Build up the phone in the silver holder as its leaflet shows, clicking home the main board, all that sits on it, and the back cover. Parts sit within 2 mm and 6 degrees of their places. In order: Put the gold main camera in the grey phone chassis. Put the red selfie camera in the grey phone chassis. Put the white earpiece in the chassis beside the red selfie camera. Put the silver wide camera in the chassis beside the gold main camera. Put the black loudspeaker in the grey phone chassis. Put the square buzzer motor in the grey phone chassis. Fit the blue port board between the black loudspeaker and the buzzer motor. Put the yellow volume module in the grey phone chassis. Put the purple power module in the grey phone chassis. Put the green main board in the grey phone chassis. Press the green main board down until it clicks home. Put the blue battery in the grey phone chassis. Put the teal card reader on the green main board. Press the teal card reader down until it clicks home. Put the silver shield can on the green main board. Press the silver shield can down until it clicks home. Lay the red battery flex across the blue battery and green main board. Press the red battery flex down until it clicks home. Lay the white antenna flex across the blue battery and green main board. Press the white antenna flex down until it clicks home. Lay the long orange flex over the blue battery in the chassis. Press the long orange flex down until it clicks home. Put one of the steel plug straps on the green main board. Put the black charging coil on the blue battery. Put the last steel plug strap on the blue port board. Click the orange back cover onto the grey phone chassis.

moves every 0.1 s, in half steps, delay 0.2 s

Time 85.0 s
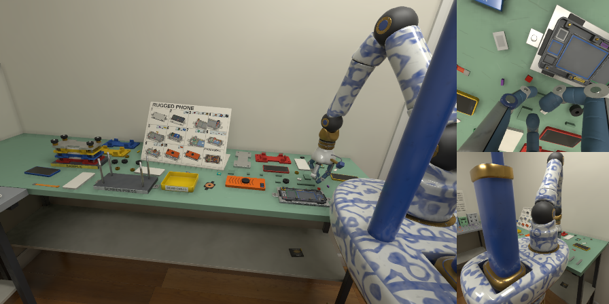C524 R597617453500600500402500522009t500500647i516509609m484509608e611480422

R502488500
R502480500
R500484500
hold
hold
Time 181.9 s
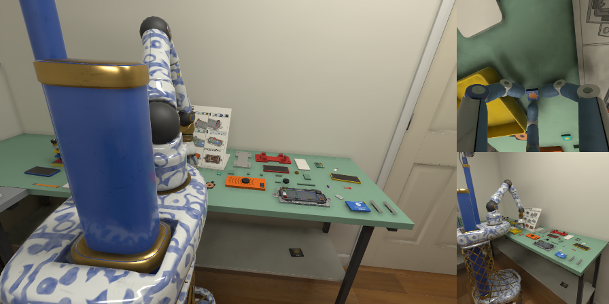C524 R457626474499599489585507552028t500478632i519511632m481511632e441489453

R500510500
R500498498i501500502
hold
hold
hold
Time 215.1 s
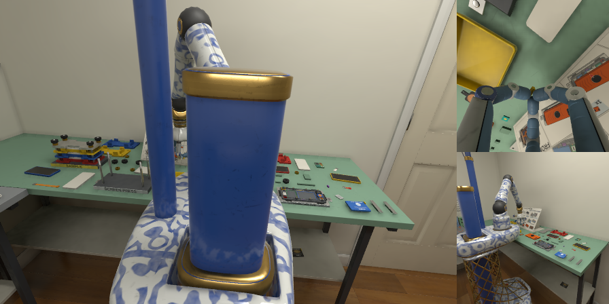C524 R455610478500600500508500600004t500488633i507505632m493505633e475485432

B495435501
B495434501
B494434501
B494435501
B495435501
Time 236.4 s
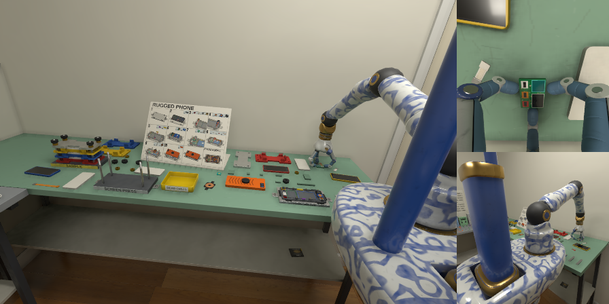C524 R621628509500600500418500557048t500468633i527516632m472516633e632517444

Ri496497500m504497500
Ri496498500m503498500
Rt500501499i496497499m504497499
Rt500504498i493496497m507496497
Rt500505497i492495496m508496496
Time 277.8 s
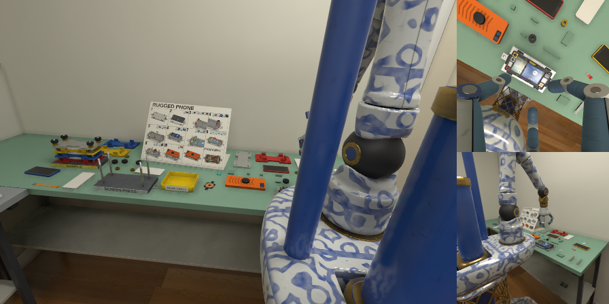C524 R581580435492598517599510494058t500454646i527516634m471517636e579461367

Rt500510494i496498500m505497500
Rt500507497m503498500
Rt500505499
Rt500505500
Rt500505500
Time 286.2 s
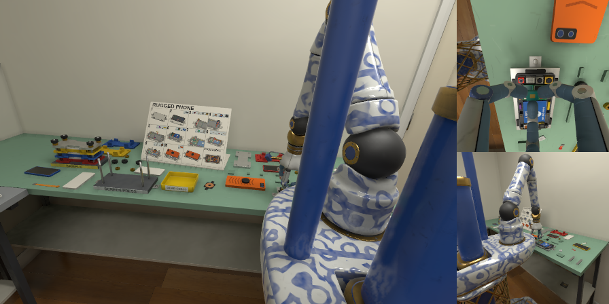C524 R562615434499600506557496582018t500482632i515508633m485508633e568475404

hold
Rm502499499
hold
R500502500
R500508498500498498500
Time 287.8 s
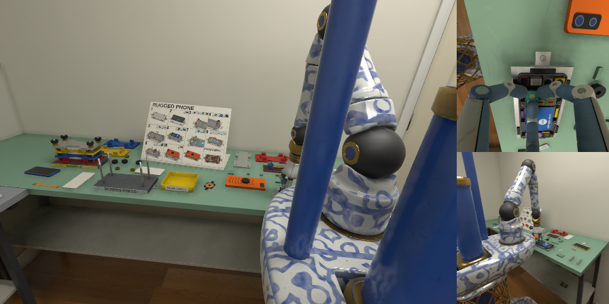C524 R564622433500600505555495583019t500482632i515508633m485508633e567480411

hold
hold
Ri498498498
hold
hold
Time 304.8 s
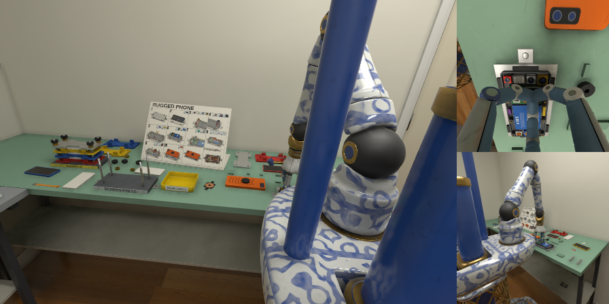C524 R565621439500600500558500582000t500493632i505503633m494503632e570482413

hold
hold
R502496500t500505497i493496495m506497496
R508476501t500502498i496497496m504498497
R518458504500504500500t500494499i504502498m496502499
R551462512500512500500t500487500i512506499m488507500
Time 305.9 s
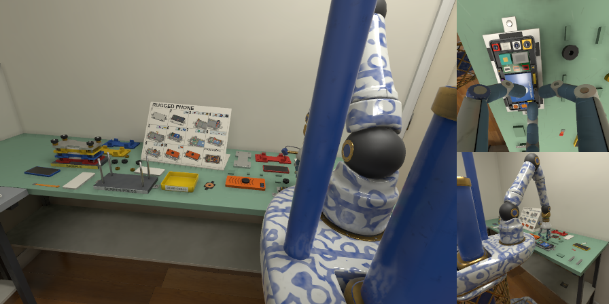C524 R581612443499600500568500573026t500479633i518510632m482510632e581477407

R619500530500540498500
R619502528500538498500
R615502528500536498500
R607506527500532498500
R586522520502524498500
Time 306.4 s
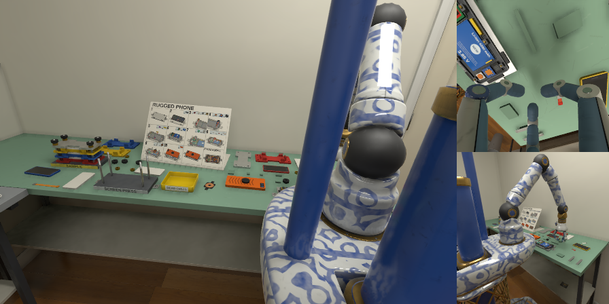C524 R613612451499600500589501545029t500478633i519511632m481511633e596482410

R564540514502518498500
R533546509502510498500
R510542503500506500500
R500526500
hold
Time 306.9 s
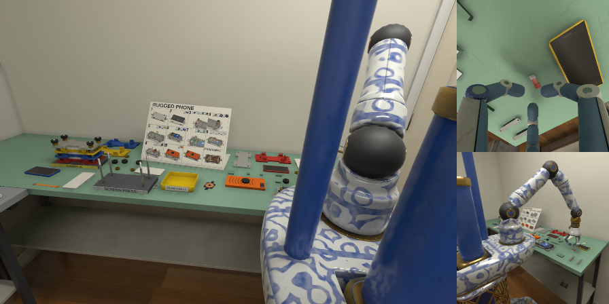C524 R633620456499600500597501525029t500478633i519511632m481511633e606491416

hold
hold
R500502500
R498506500502500498500
R496510500502502498500
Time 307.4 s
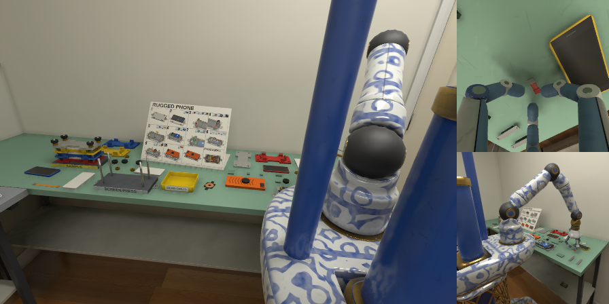C524 R633623456499600500597501524029t500478633i519511632m481511633e607494418

R496510500
R498510500
R498510500
R498508500
R500508500
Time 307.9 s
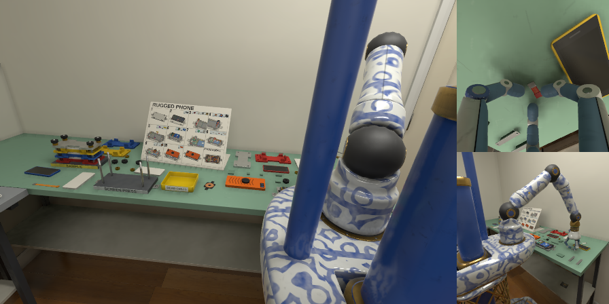C524 R633626456500600501597500523029t500478633i519511632m481511633e607495419

R500510500
R500510500
R500510500
R500500500
R500498500
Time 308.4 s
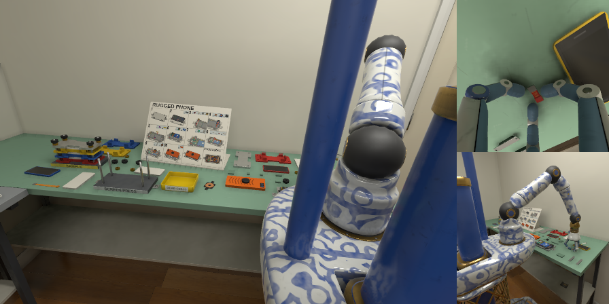C524 R632628457500600501597500523028t500478632i519511632m481511632e607496420

hold
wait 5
R500502500t500502500i499499500m502499500
Rt500508500i494496500m506496500
Rt500501500i499499500m501500500
Rt500501499i498499499m502499499
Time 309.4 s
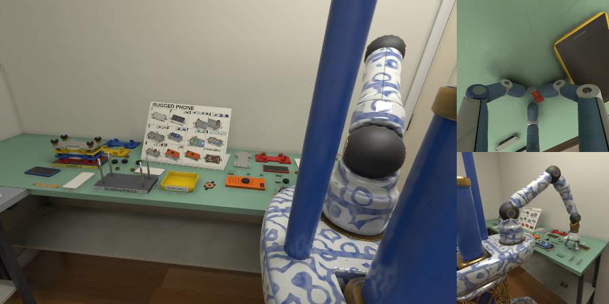C524 R632628456500600501597500523026t500479632i518511632m482511632e607496420

Rt500501500i498499499m502499499
R500502500t500502500
hold
Rt500501500i499499500m501499500
Ri499499500m501499500
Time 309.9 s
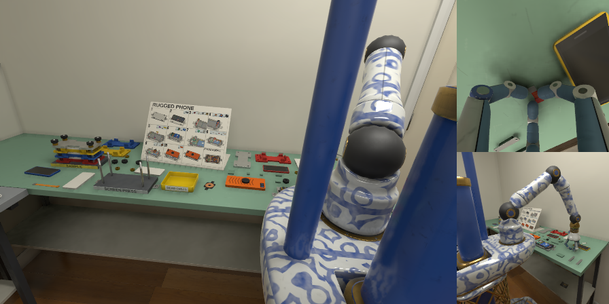C524 R632628457500600501597500523017t500483631i514508631m486508631e608497420

R500500500
Rt500501500i499500500m501499500
Ri499500500
Rt500501500
Rt500501500m501500499
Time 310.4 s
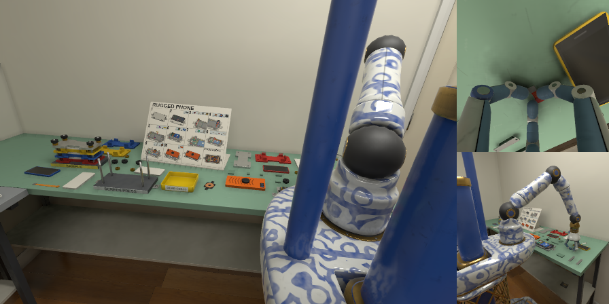C524 R632628457500600501597500523015t500484631i513508631m487507631e608497420

Ri498499499
hold
R500502500m501500500
Rt500501500
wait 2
R500482500
R498460498
R486438495500498500500i498498499
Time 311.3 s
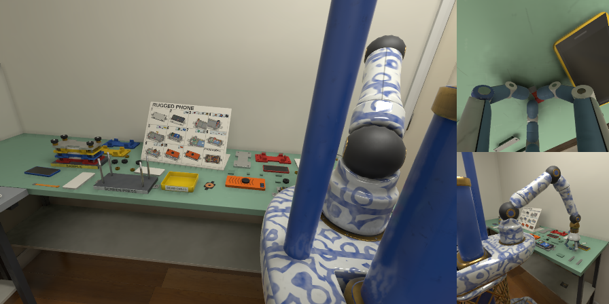C524 R632628456500600501597500523014t500485632i513508632m487507631e608497420

R467428491500494500500m502500500
R434446480500492500500
R403470472498492500500t500501500
R387488468498490500500
R383496466498490502500
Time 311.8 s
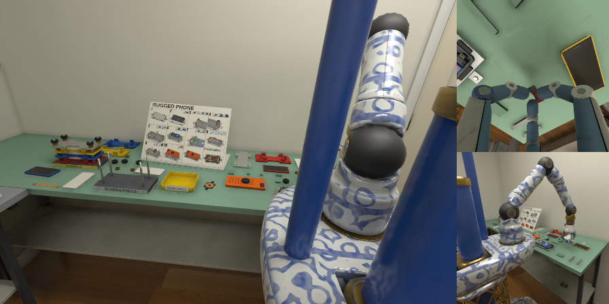C524 R622614453500600501596499527014t500485632i514508632m488507632e600485413

R383498466500490502500
R385500466500490502500
R387500468498490500500
R395502471498490500500m501500499
R412512476
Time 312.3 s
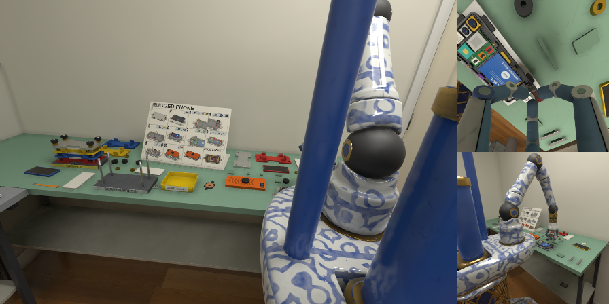C524 R591613444500600501593499536014t500485632i514508632m488507632e583478408

R430524480500496502500
R457534488500496502500t500502499i497499499m502500499
R482536496
R496524498
Rt500501500i497498498
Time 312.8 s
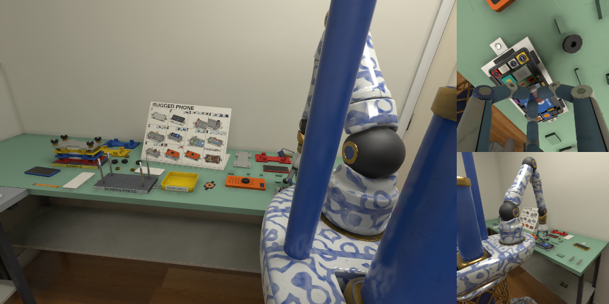C524 R573618439500600501591499541013t500486632i514508632m488506631e571478409

Rm501500500
hold
R500502500
R500506500500496500500i497497498
R500510500500494500500
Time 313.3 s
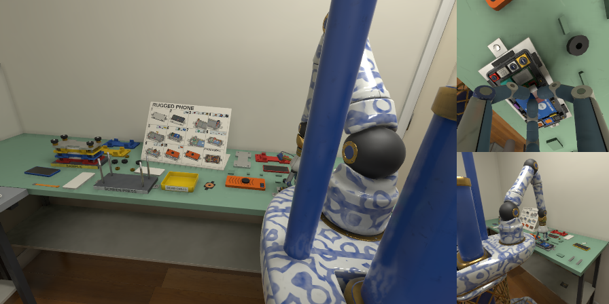C524 R572620439500600501591500541013t500486632i514508633m488506631e571480412

R500508502
hold
R500500500
hold
hold
R500500498
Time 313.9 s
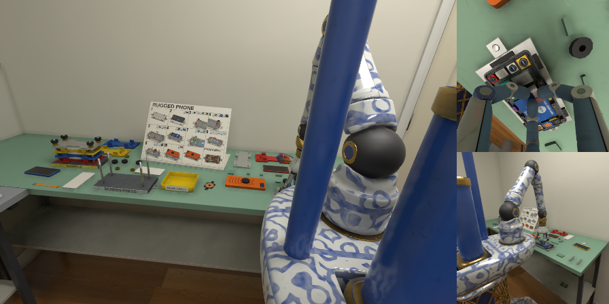C524 R572622439500600501590500543013t500486632i514508633m488506631e571482413

R500502498500498500500
hold
R500502500
R500502500
hold
hold
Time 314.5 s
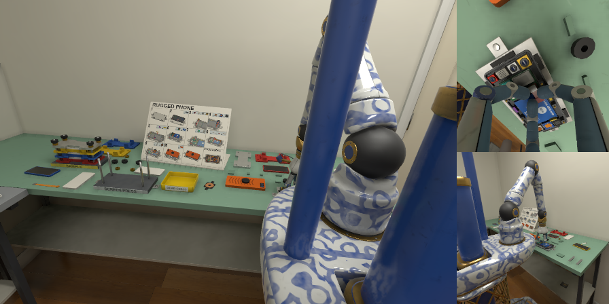C524 R572623439500600501590500544013t500486632i514508633m488506631e571482414

hold
Ri498499499
Rt500499500i499500500m500499500
Ri501500500m499501500
Rt500498500i502501500m498501500
Rt500497500i503501500m497502500
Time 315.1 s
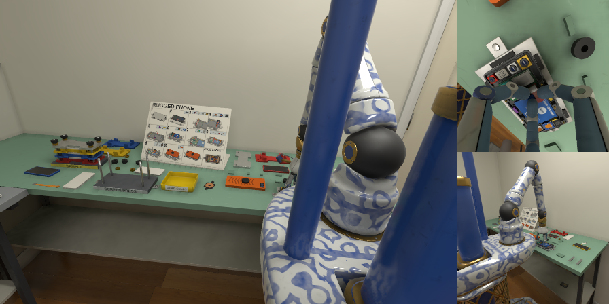C524 R572623439500600501590500544013t500486632i514508633m488506632e571482414

Rt500497500i503502500m497502500
Rt500496500i503502500m496503501
Ri502501500
Rt500496501
hold
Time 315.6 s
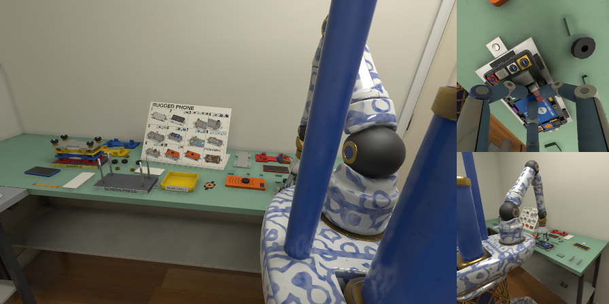C524 R572623439500600501590500544022t500482632i517510633m484509632e571482414

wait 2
R500498500
R500494500
R500494502t500505500i495497499m504498500
R503496506498500500500t500506500i495497500
R505498510t500505500m504498500
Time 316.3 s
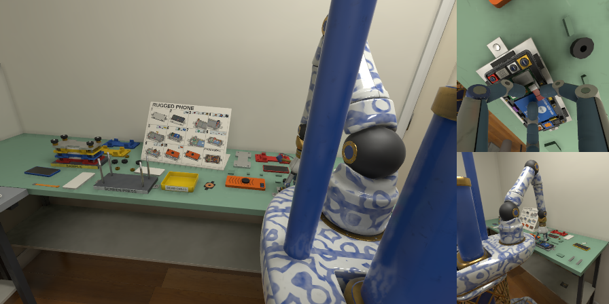C524 R572622439500600501590500544025t500479633i518510633m483510632e571482413

Rt500504500i496498500m504498500
R500502502t500504500i495497500m504498500
Rt500504500m504498500
R500502500t500505500i495497500m504498500
R500504500t500505500i495497500m504497500
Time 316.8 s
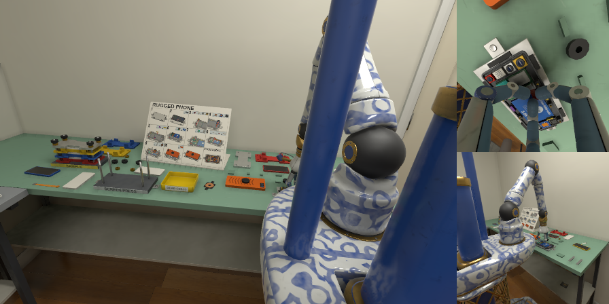C524 R573622440500600500590500544009t500487633i510506633m489506633e572482414

R500508500t500505500i495497500m504497500
R500510500t500505500m504497500
R502510500t500502499i497498497m503499498
R502514500t500505497i493496494m506496495
R500516500t500507495i490494492m509495493
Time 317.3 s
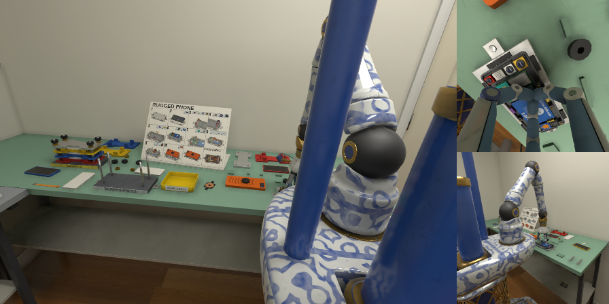C524 R573623440500600500590500544000t500493633i506504634m493504633e572483415

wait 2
R502508502
R502504502
R502500502
R502494500
R500490500
R500488500m509494494
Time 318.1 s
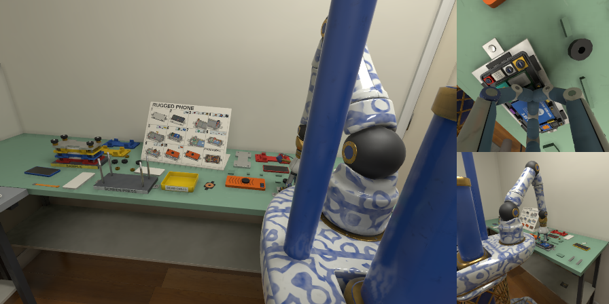C524 R573623440500600500590500544000t500493632i505503633m493504632e572483415

R500490500
R500494500
hold
hold
R502496500
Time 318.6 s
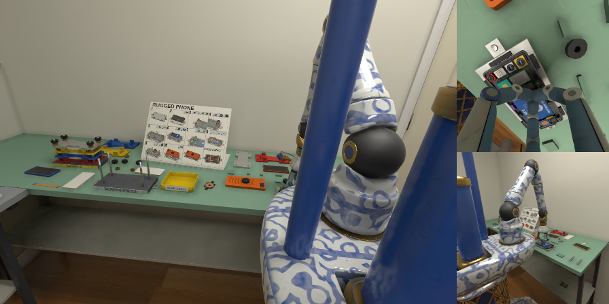C524 R573621440500600500590500544000t500493632i505503633m493504633e572481413

R504478504500502500500t500504497i494496494m507496495
R511460509500506500500t500495499i503501497m498500498
R533460529500514500500t500486501i512507499m490505499
R559472551500522500500t500485501i513508500m488507501
R578486569498532500500
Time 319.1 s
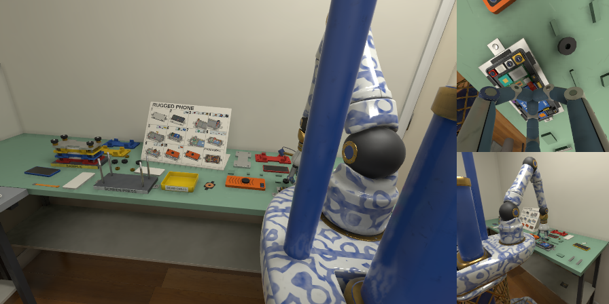C524 R574615442500600500591500542002t500490632i507504632m492504631e572478409

R587496575498538500500t500497500i505503501
R589500576500544498500
R589502574502548498500e533536537
R589502574502550498500
R591500576502550498500
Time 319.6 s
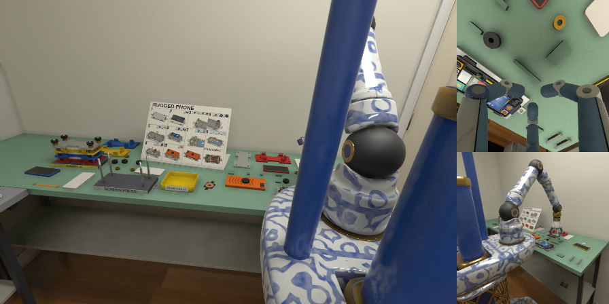C524 R595612460500600499600501509028t500478633i519511633m481511633e579483415

R587500577502550498500
R587500577502550500500
R589502576502550500500
R589502576502546498500
R583504573502540498500
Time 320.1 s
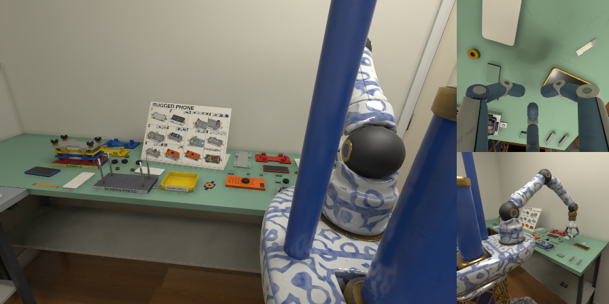C524 R619612481499600499593500464028t500478633i519511633m481511633e588496426

R576510570504536498500
R563526553504528498500
R544540538502520500500
R522546520502512500500
R509544507502506498500
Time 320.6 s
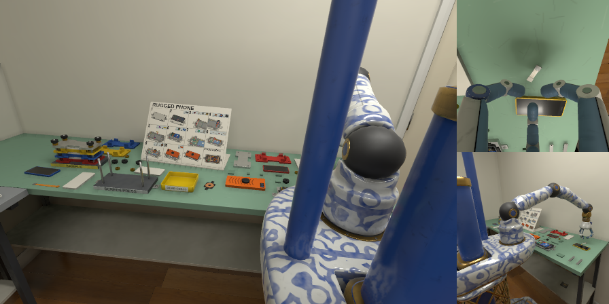C524 R638616498500600499577500436028t500478633i519511633m481511633e599517435

R500526502
hold
R500500500502500500500
hold
hold
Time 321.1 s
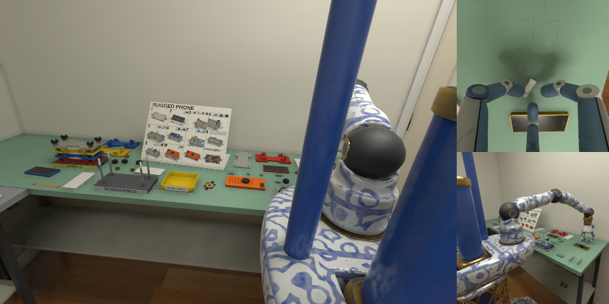C524 R640623499500600499574499433028t500478633i519511633m481511633e601527437

R498502500
R496504500
R496508498500498500500
R494510499
R494510499
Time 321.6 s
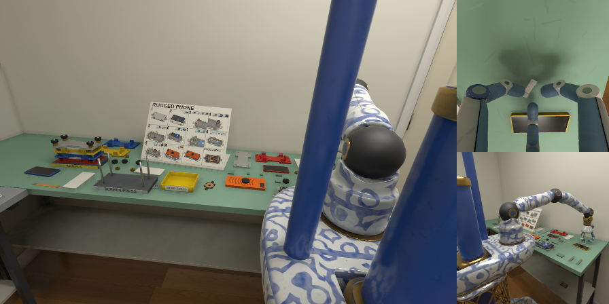C524 R640624499500600500574500433028t500478633i519511633m481511633e601526437

R496510500
R500510500
R500510500
R500508500
R500508500
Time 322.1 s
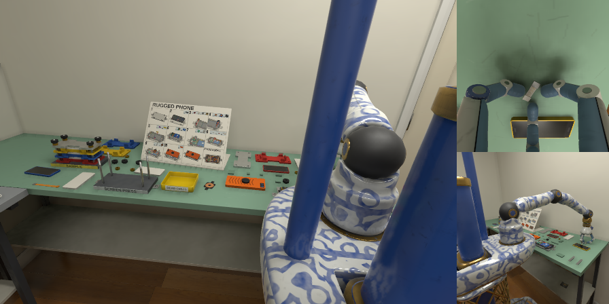C524 R639627499500600500574500433028t500478633i519511633m481511633e601527437

R500510500
R500500500
hold
hold
hold
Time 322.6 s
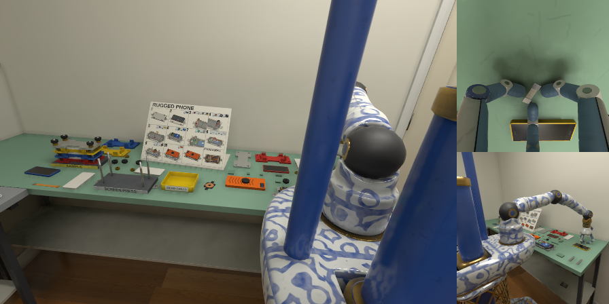C524 R639628499500600500574500433028t500478633i519511633m481511633e601528437

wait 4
R500502498t500502500i499499500m502499500
Rt500505500i496497500m505497500
R500502500t500505500
Rt500504500i496497500m504498500
Rt500503500i496498500m504498500
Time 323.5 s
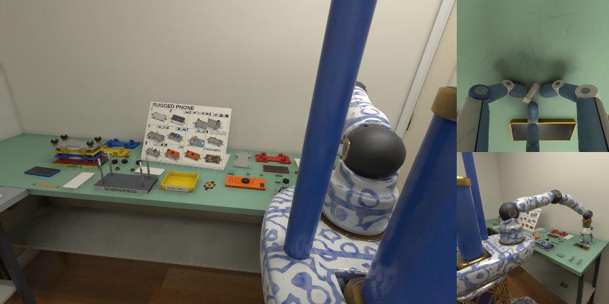C524 R639628499500600500574500433022t500482632i517510633m484509633e601528437

Rt500503500i496498500m504498500
R500504500t500504500i496498500
Rt500500499i498499498m502499498
Rt500500499m502498498
R502502500500498500500
